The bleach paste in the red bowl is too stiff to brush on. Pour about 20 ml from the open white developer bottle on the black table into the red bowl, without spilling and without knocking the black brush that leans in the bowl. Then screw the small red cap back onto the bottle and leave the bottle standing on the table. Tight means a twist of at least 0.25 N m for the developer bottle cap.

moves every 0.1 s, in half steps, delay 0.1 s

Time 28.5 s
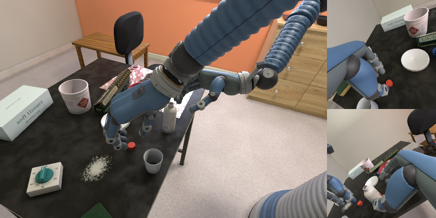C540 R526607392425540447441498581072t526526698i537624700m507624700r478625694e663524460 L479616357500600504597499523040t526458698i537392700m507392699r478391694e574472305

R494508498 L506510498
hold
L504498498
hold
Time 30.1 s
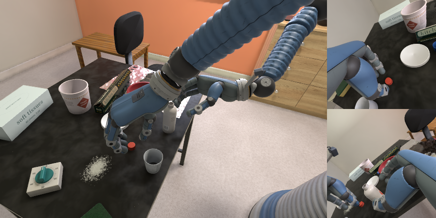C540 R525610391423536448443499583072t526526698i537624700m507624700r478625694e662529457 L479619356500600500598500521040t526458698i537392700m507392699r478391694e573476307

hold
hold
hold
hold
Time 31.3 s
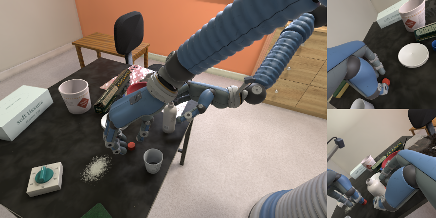C540 R515615385423536447443499582062t527532698i537620700m507621699r478619694e656534447 L477623358501600500598499521034t527454697i537394699m507394699r478392694e573483307

Rt500504500i500494500m500495500r500495500 L504522504t500502501
Rt500505500i500494500m500495500r500495500 L504516504
R502496500i500495500m500495500r500495500 L504510500
Rt500504500i500494500m500495500r500495500 L502502500
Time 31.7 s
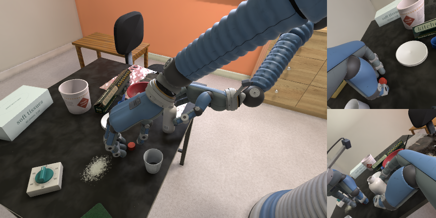C540 R514616383423536448443499582052t527536698i537613700m507615700r478613694e655535444 L477628359501600500598499521038t526457698i537393699m507394699r478392694e573488309

Rt499505500i500494500m500495500r500495500
Rt499500500i500499500m500495500r500495500
Rm500495500r500495500
Rt501510498i500493498m500498499
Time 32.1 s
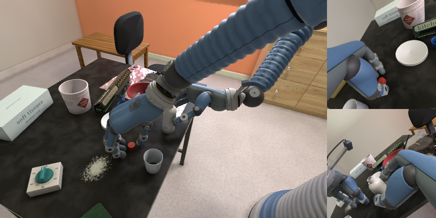C540 R513616383423536448443499582046t527538699i537610700m507609700r478607694e655535444 L477629359500600500598500521039t526458698i537393699m507394699r478392694e573489309

Rt502522495i500487497m500497498
Rt503532491i500482495m500494497
Rt502531492i500482496 L506494500
Ri499481495m500492497
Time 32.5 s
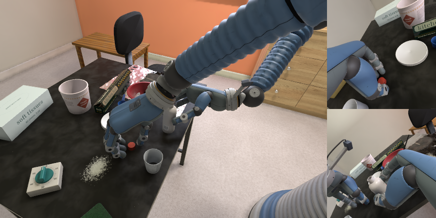C540 R513616383423536448443499582043t527540698i537609700m507609699r478604694e655535444 L477629359500600500598500521039t526458698i537393699m507394699r478392694e573489309

Rt503528493
hold
hold
hold
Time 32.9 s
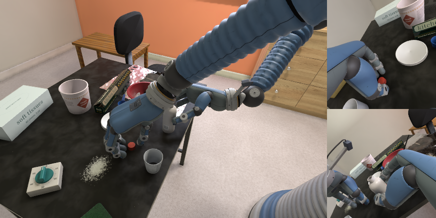C540 R513616383423536448443499582042t526541698i537609700m507609699r478604694e655535444 L477629359500600500598500521039t526458698i537393699m507394699r478392694e573488309

hold
hold
L504496500
L504498500
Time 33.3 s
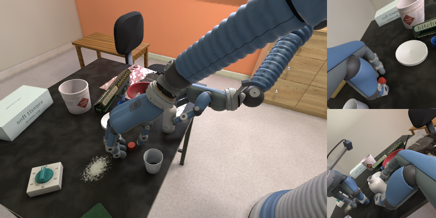C540 R513616383423536448443499582042t526541698i537609700m507609699r478604694e655535444 L477629359500600500598500521039t526458698i537393699m507394699r478392694e573488309

L504500500t500497500i500501500m500502500r500502500
Lt500494500i500504500m500504500r500505500
Lm500505500
Lt500495500i500504500m500505500r500505500
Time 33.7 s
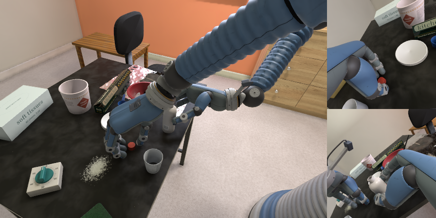C540 R513616383423536448443499583042t526541698i537609700m507609699r478604694e655535444 L477630359500600500598500521035t526455698i537394699m507395699r478394694e573489309

Lt500495500i500504500m500505500r500505500
Lt500495500m500505500r500505500
Lt500495500i500504500m500505500r500505500
Lt500495499i500504500m500505500r500505500
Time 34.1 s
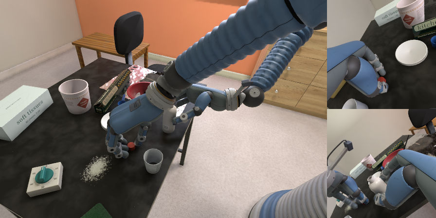C540 R513616383423536448443499582042t526541698i537609700m507609699r478604694e655535444 L477630359500600500598500521023t527449698i537399699m507402699r478401694e573489309

Lt500500499m500499500r500505500
L506498500i500504500r500505500
L506498500i500504500r500505500
Li500504500r500505500
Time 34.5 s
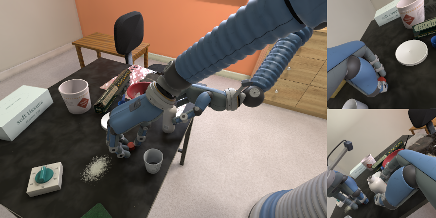C540 R513616383423536448443499582042t526541698i537609700m507609699r478604694e655535444 L477630359500600500598500521020t527448698i537403699m507402700r478407694e573489309

L506498500t500499500i500499500m500501500r500499500
Lt500494499i500501499m500502499r500498500
Lt501491498i500502499m500503499
L504498500t501491498i500504499
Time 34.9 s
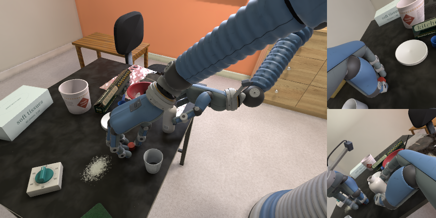C540 R513616383423536448443499582042t526541698i537609700m507609699r478604694e655535444 L477630359500600500598500521019t527448698i537405699m507402700r478409694e573489309

Lm500503499
Li500504499
Lm500504499r500501500
Lt500492498
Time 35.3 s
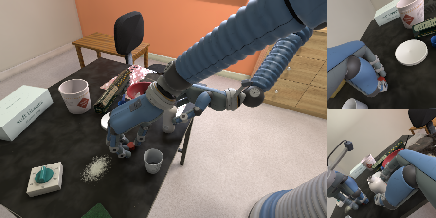C540 R513616383423536448443499582042t526541698i537609700m507609699r478604694e655535444 L477630359500600500598500521017t527446697i537405699m507402699r478408694e573489309

Li500504499
hold
hold
hold
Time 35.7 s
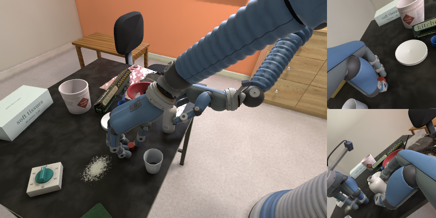C540 R513616383423536448443499582042t526541698i537609700m507609699r478604694e655535444 L477630359500600500598500521016t527446697i537406699m507403699r478409694e573489309

hold
hold
L506484500
L510464502
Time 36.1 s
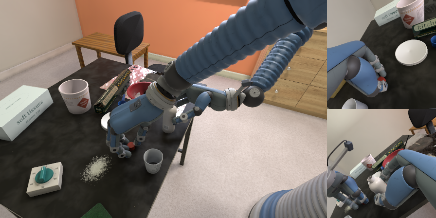C540 R513616383423536448443499582042t526541698i537609700m507609699r478604694e655535444 L477630359500600500598500521016t527446697i537406699m507403699r478409694e573489309

L514428507500496500500
L519396513500490500500
L531378524500484500500
L545376532498478498500e521436519
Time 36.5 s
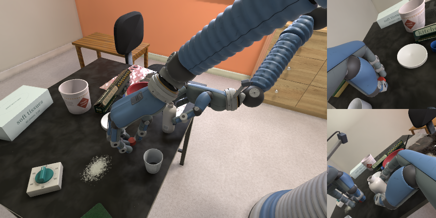C540 R513616383423536448443499582042t526541698i537609700m507609699r478604694e655535444 L478621360500600501597500523016t527446697i537406699m507403700r478409694e574480309

L560386545498476498500
L573398556498476498500
L587414564498476498500
L591428566498476498500
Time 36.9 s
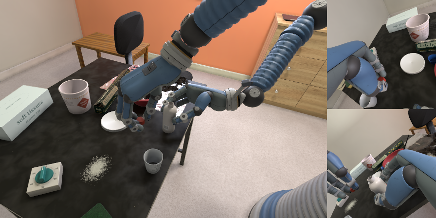C540 R513616383423536447443499582042t526541698i537609700m507609699r478604694e655535444 L487601366499600501593501537016t527446697i537406699m507403700r478409694e580464313

L591440566498476496500
L585454562498476496500e535508554
L578470554498480496500
L566486547498484498500
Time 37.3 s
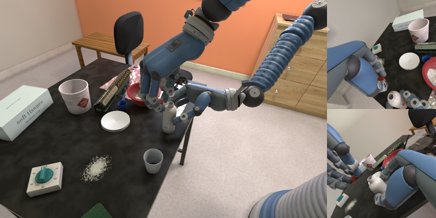C540 R513616383423536447443499582042t526541698i537609700m507609699r478604694e655535444 L502590377499600501586501550016t527446697i537406699m507403700r478409694e587457321

L547506532
L527522519
L510526504
L504520500
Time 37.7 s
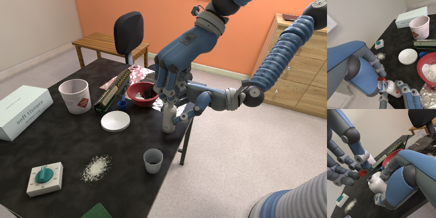C540 R514616383423536448443499582042t526541698i537609700m507609699r478604694e655535444 L511591383499600499582501557016t527446697i537406699m507403700r478409694e592458327

L502508498502500498500
hold
hold
hold
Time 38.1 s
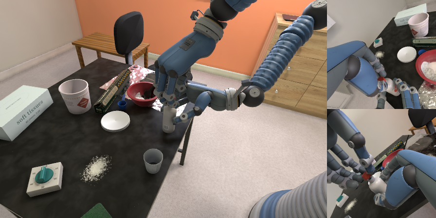C540 R513616383423536448444499583042t526541698i537609700m507609699r478604694e655535444 L511594384500600500582500557016t527446697i537406699m507403700r478409694e591460327

hold
hold
hold
L502498496
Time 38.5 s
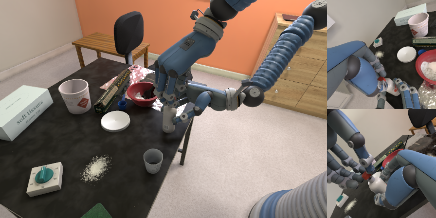C540 R514616383423536448444499583042t526541698i537609700m507609699r478604694e655535444 L511594384500600500583500556016t527446697i537406699m507403700r478409694e591460327

L500498494
hold
L502496496
hold
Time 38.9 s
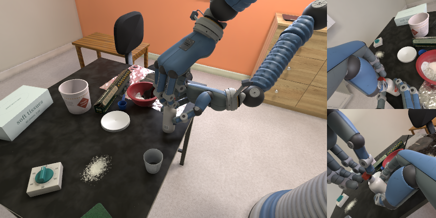C540 R513616383423536448443499582042t526541698i537609700m507609699r478604694e655535444 L511594383500600500583500557016t527446697i537406699m507403700r478409694e591460327

hold
hold
L502498500
L502500502
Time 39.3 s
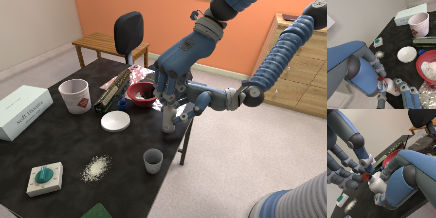C540 R513616383423536448443499582042t526541698i537609700m507609699r478604694e655535444 L511594383500600500583500556016t527446697i537406699m507403700r478409694e591460327

L502502502
L502504500
L502504498
L502506498
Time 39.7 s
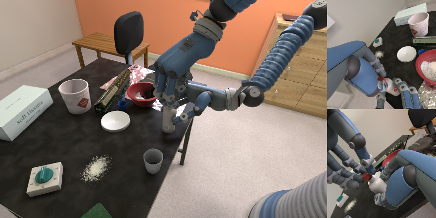C540 R513616383423536448443499583042t526541698i537609700m507609699r478604694e655535444 L511595384500600500583500557016t527446697i537406699m507403700r478409694e591461327

L504506498
L504508498
L504506498
L502506498
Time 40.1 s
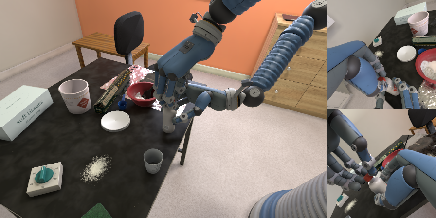C540 R513616383423536448443499582042t526541698i537609700m507609699r478604694e655535444 L511596384500600500583500556016t527446697i537406699m507403700r478409694e591462327

L502504498
L502504498
L502504498
L502504498
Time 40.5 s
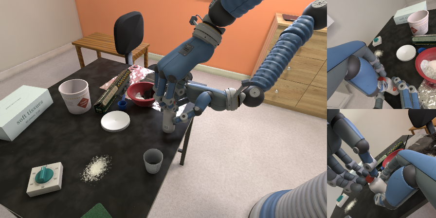C540 R513616383423536448443499582042t526541698i537609700m507609699r478604694e655535444 L511598383500600500583500556016t527446697i537406699m507403700r478409694e590463328

L502506498
L504506498
hold
hold
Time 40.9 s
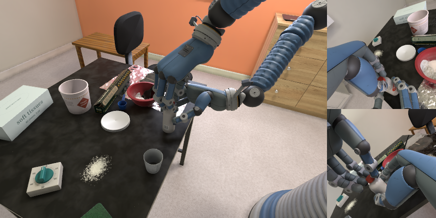C540 R513616383423536448443499582042t526541698i537609700m507609699r478604694e655535444 L511599384500600500583500556016t527446697i537406699m507403699r478409694e590464328

hold
hold
hold
hold
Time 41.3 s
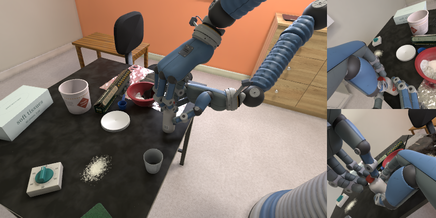C540 R513616383423536448443499582042t526541698i537609700m507609699r478604694e655535444 L511599384500600500583500556016t527446697i537406699m507403699r478409694e590464328

hold
L504504498500512500500
L504504496500528500500
L504504496500548500500
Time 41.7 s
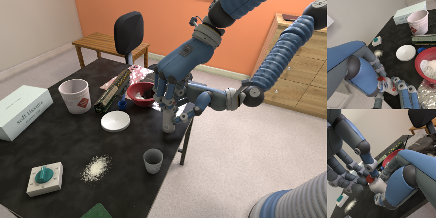C540 R513616383423536448444499583042t526541698i537609700m507609699r478604694e655535444 L511599384500600500583500555016t527446697i537406699m507403699r478409694e590464328

L506504496500562500500
L506504496500570500500
L508504496500574498500e486470463
L508504496500574498500e482476459
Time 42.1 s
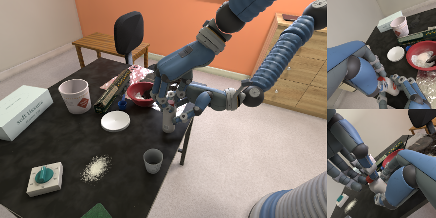C540 R513616383423536448443499582042t526541698i537610700m507609699r478604694e655535444 L511599384499600499597501524016t527446697i537406699m507403699r478409694e590456323

L508504494502574498500e480484461
L506504494502572500500e472494457
Re502510494 L508504492502572500500
L508504492500572498500
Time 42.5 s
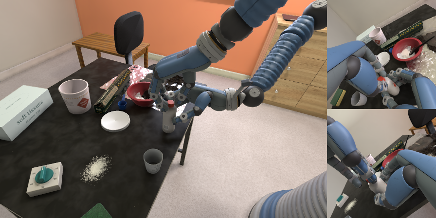C540 R513616383423536448444499583042t527541698i537610700m507609699r478604694e655535444 L512599384500600500598500479016t527447697i537406699m507403699r478409694e588448316

L508506492500572498500
L506504492500572498500
L506504492502572498500
L506504492502574498500
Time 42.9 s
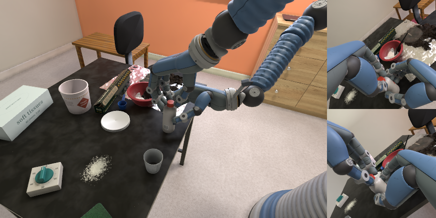C540 R513616383423536448444499583042t527541698i537610700m507609699r478604694e655536444 L512599383500600499579500439016t527447697i537406699m507403699r478409694e581448305

L504504492502574498500
L504504492502574500500
L504504492502572500500e474564497
L504504494502572500500e478572507
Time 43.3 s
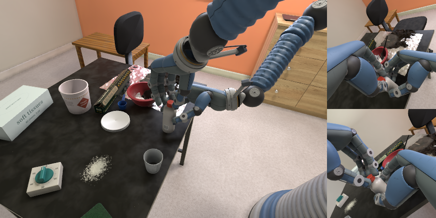C540 R513616383423536448444499583042t527541698i537610700m507609699r478604694e655536444 L513599383500600499543499410016t527447697i537406699m507403699r478409694e576453298

L502504494502572498500
L502504494500572498500
L502504494500572500500
L502504494500570500500
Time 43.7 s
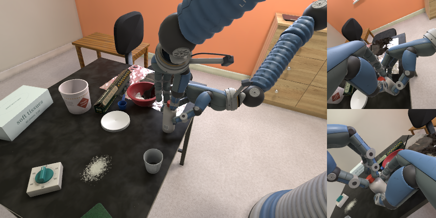C540 R513616383423536448444499583042t527541698i537610700m507609699r478604694e655536444 L513599382500600500500500400016t527447697i537406699m507403699r478409694e573462298

Rt503527493i500479494 L502504494500568500500
L502504494498558500500
L504504494498546500500
L506504496498528500500
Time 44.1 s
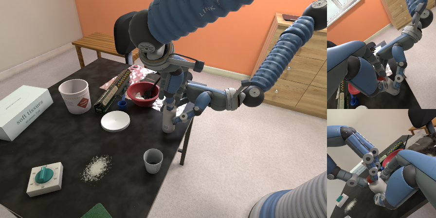C540 R513616383423536448444499583042t527541698i537609700m507609699r478604694e655536444 L512599381500600500458500409016t527447697i537406699m507403699r478409694e571478302

hold
L506502496
hold
hold
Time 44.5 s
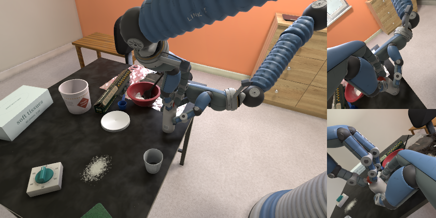C540 R513616383423536448444499583042t527541698i537609700m507609699r478604694e655536444 L512599381500600500447500415016t527446697i537406699m507403699r478409694e571486304

hold
hold
L506502498500498500500t499494499
L508504498500496500500t500498500i500501500m500501500
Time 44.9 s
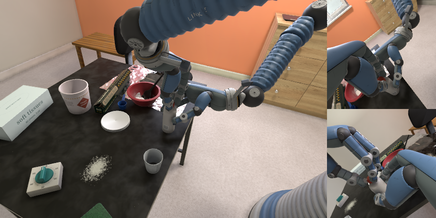C540 R513616383423536448444499583042t527541698i537609700m507609699r478604694e655536444 L512599381500600500448500415016t527446697i537406699m507403699r478409694e571486304

L506504498500494500500t500501500i500499500m500499500r500499500
L506504498500492502500t500502500i500498500m500498500r500498500
L506502498500492502500t500503500i500496500m500496500r500496500
L504502498500490502500t500504500i500495500m500495500r500495500
